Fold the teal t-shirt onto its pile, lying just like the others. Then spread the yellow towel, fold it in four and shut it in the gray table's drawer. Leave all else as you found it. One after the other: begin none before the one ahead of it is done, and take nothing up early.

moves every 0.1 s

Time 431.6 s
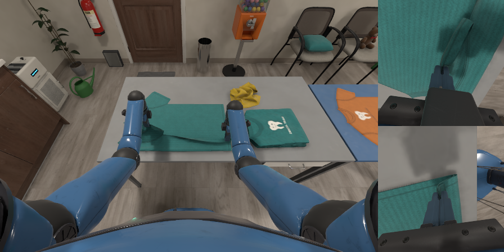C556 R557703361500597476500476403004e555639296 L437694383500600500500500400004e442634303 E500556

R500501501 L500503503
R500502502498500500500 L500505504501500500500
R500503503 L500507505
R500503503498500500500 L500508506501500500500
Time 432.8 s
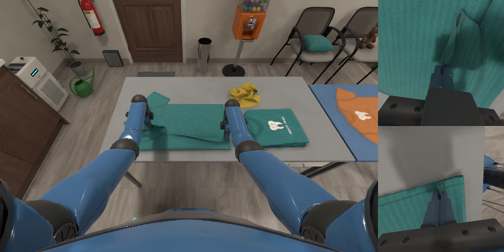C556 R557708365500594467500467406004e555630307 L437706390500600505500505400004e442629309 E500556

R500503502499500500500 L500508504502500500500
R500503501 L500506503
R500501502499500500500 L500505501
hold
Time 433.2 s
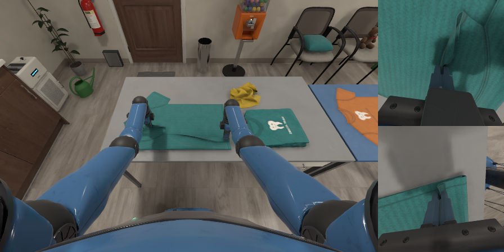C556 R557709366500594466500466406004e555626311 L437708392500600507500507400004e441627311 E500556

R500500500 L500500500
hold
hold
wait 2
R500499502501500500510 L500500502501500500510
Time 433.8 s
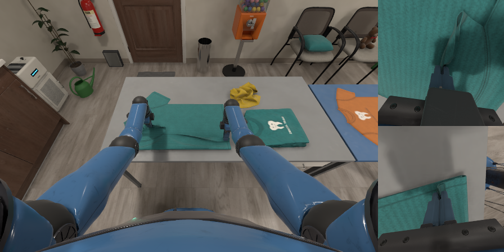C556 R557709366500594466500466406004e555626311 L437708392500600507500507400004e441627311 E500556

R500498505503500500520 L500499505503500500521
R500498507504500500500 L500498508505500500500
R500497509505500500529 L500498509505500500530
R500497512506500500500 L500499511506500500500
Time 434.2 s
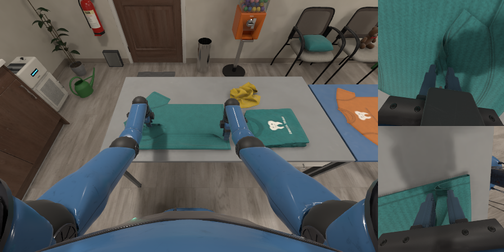C556 R557709369500596471500471404033e555627310 L437708395500599513500513401029e441627311 E500556

R500497513507500500509 L500498512507500500513
R500497513507500500500 L500498512507500500500
R500497512506500500500 L499497512506500500500
R500494510506500500500 L499494509505500500500
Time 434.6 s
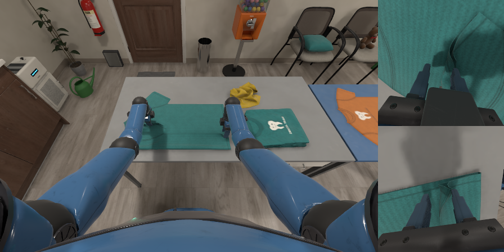C556 R557707375500598481500481402042e555628309 L437707401500597523500523403042e441627311 E500556

R500491508505500500500 L500491506504500500500
R500489505504500500500 L500489504503500500500
R500488504504500500500 L500488504503500500500
R500488504505500500500 L500489504503500500500
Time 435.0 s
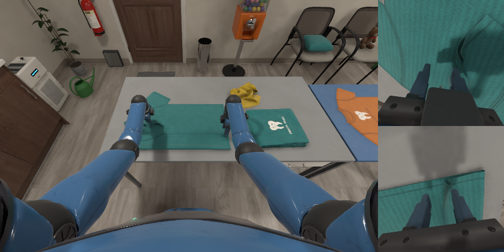C556 R557703378500599488500488401042e555631306 L437703403500596528500528404042e441629309 E500556

R500488504505500500500 L500489504
R500489504504500500500 L500488504502500500500
R500489504504500500500 L500488505503500500500
R500489504504500500500 L500490504503500500500
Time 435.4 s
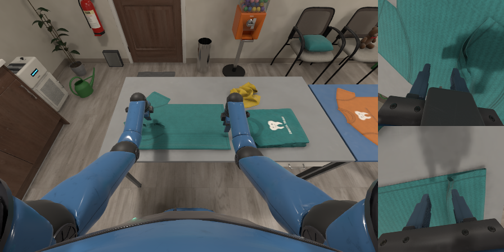C556 R557698380500600495500495400042e555634302 L437698405500595531500531405042e442630308 E500556

R500490504504500500500 L500490503
R500493503 L500492502502500500500
R500495502501500500500 L500494502
R500497501501500500500
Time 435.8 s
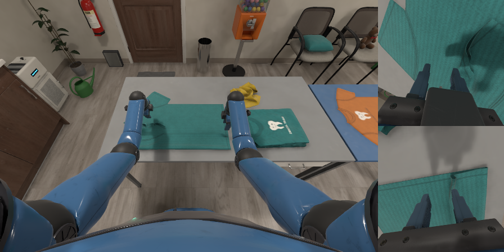C556 R557694381500600499500499400042e555635302 L437694406500594534500534406042e442631307 E500556

hold
hold
hold
B501500500
B503500500
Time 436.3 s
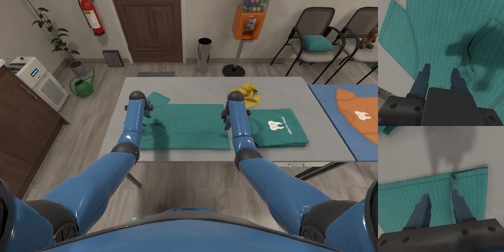C556 R557694381500600500500500400042e555635301 L437694407500594534500534406042e442631307 E500556

B507500500
B512499500
B515499500
B518499500
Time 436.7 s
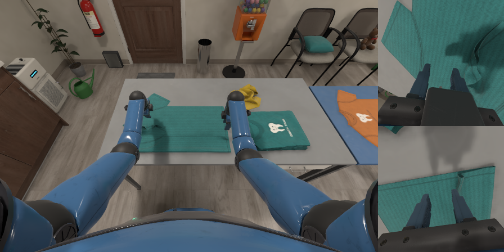C556 R557694381500600500500500400042e555635300 L437694407500594534500534406042e442631306 E500556

B521499500
B524498501
B526498501
B528498500
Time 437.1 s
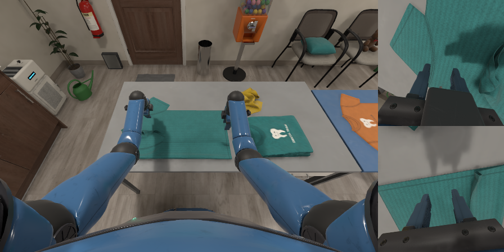C556 R557694381500600500500500400042e555635300 L437694407500594534500534406042e442631306 E500556

B529498500
B531498500
B531498501
B531498501
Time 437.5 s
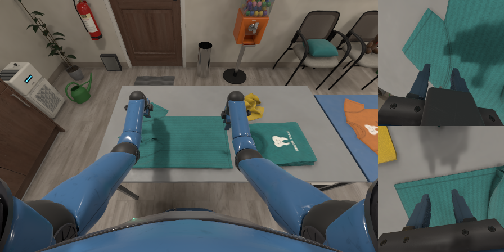C556 R557694381500600500500500400042e555635299 L437694406500594534500534406042e441631305 E500556

B531498500
B530498500
B529498500
B527498500
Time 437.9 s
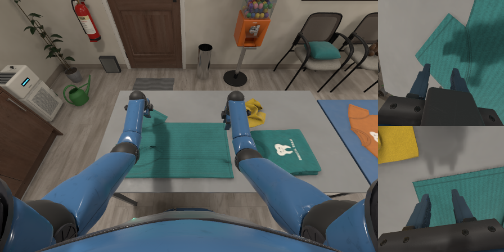C556 R557694381500600500500500400042e555635300 L437694406500594534500534406042e441631305 E500556

B525499500
B522499501
B520499501
B517499500
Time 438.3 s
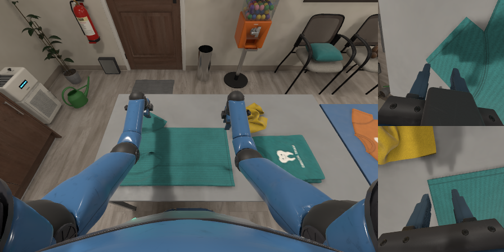C556 R557694381500600500500500400042e555635300 L437694406500594534500534406042e442631306 E500556

B513499500
B509499500
B506499500
hold
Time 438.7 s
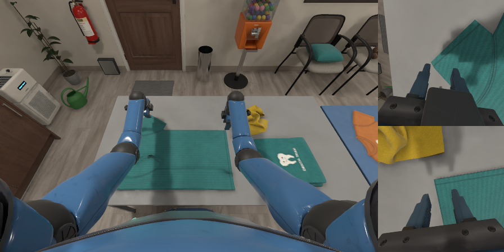C556 R557694381500600500500500400042e555635301 L437694406500594534500534406042e441631306 E500556

hold
hold
R500501499 L501501499500502501500
R499504499 L502503499500505502500
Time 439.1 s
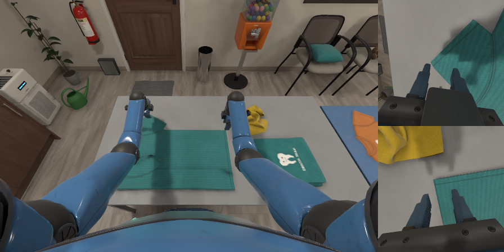C556 R557695381500600500500500400042e555635302 L437694406500594534497534406042e442631307 E500556

R499508499 L503505499500507502500
R499509499 L504506499500509503500
R498510498 L505506499500511504500
R498511497 L505507498500511504500
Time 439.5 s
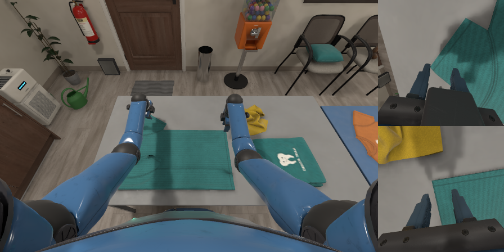C556 R557699380500600500500500400042e554635301 L439697406500594534482534408042e442631306 E500556

R498512498 L505508497500512504500
R498512498 L505508498500512505500
R498511498 L505507499500512505500
R499511498 L506507498500512504500
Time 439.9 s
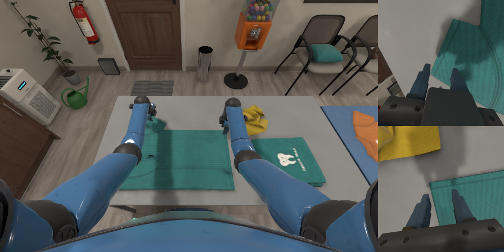C556 R556705379500600500500500400042e554636300 L441701405500594534462531413042e443632306 E500556

R499511499 L506507498500511504500
R498509499 L504506498500510504500
R498506499 L503504499500507502500
R499504499 L502504499500505501500
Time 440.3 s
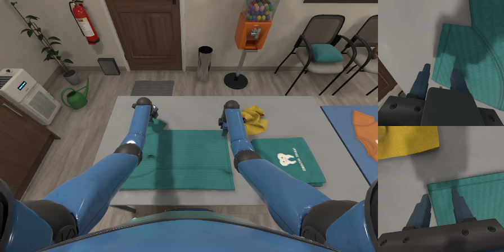C556 R555708379500600500500500400042e554636300 L443704404500594534450529419042e444632306 E500556

R500503499 L501501500501503501500
hold
hold
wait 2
R500499500
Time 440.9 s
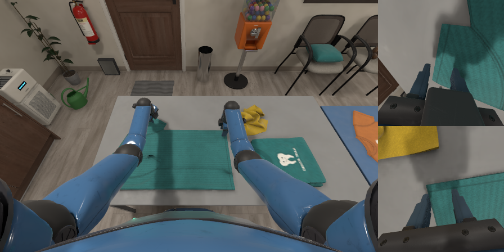C556 R555709379500600500500500400042e554636300 L443704404500594535448530420042e444632306 E500556

Re500506498 Le501505499
Re500509497 Le500509499
R500499499e500512497 L500499499e500511498
Re500513498 Le500513498
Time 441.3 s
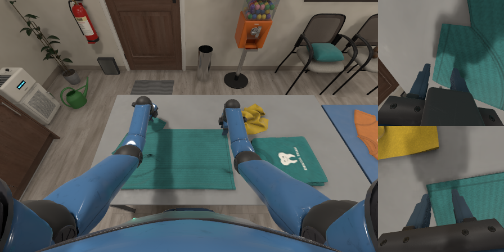C556 R555705379500600500500500400042e554636300 L443700404500594535448530420042e444632305 E500556

Re500516498 Le500516498
Re500518498 Le500518499
Re500519499 Le500519499
Re500520499 Le500519499
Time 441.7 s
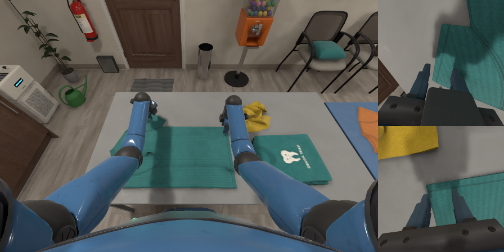C556 R555698379500600500500500400042e554636299 L443693404500594535448530420042e444633304 E500556

Re500520500 Le500519500
Re500519500 Le500519501
Re500519501 Le500518501
Re500519502 Le500518502
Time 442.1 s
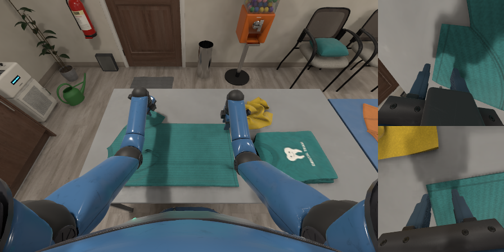C556 R555689379500600500500500400042e554636299 L443684404500594534448530420042e444633304 E500556

Re500519502 Le500518503
Re500518502 Le500518503
Re500518503 Le500517503
Re500517503 Le500517504
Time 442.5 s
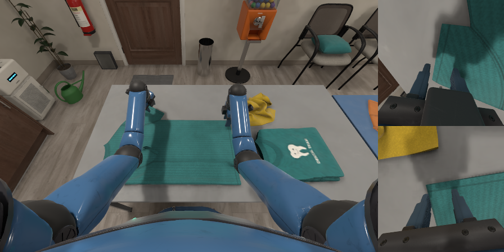C556 R555680379500600500500500400042e554635300 L443675404500594535448530420042e444632305 E500556

Re500516503 L500500500e500515504
R500500500e500513503 Le500512503
Re500510502 Le500509503
Re500507502 Le500507502
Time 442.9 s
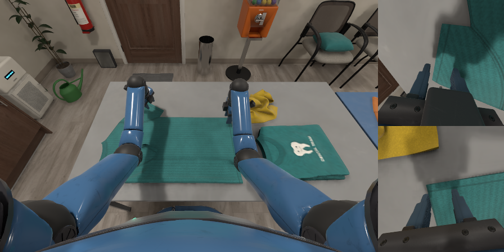C556 R555674379500600500500500400042e554635301 L443669404500594534448530420042e444631306 E500556

L500500500
hold
hold
R500501500
hold
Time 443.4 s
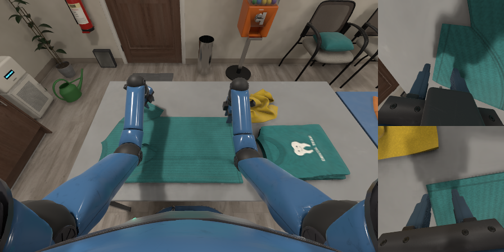C556 R555673379500600500500500400042e554635302 L443668404500594535448530420042e444632306 E500556

hold
L500501500498500500500
L500502500496500500500
R500501500 L500503500495500500500
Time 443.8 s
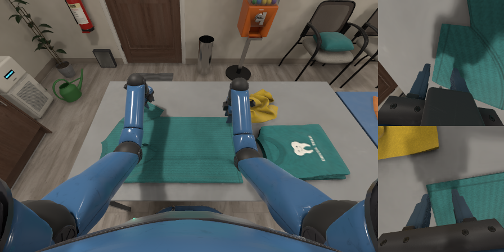C556 R555673379500600500500500400042e554635302 L443669404500595532448527419042e444630308 E500556

R500502500 L501504500493500500500
R500502500 L501504500492500500500
R500502500 L500504500491500500500
L500504500490500500500
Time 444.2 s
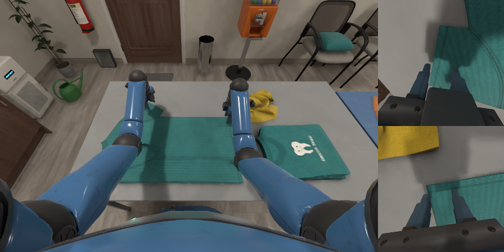C556 R555674379500600500500500400042e554635301 L443671405500598520448517416042e444624314 E500556

R500501500 L500504500491500500500
R500502500 L500505501491500500500
R500502500 L500505501491500500500
R500502500 L500504501492500500500
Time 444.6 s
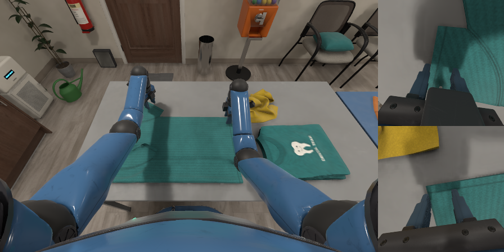C556 R555675379500600500500500400042e554635301 L443673405500600506448505415042e444614322 E500556

R500503500 L500505500494500500500
R500504500 L500506499497500500500
R500505500 L500508499
R500505499 L500508500
